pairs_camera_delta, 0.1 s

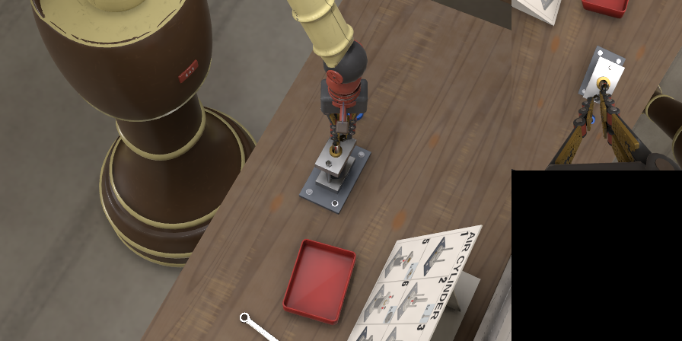R 187 -83 1832, 8 43 90, -100 -1 9, 13. Camera 1767, -8 -43 -90

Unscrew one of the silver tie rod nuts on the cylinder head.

position x=+1 y=+0 z=+0 rotation rx=+0.4 ry=+2.3 rz=+5.0 grip=+15
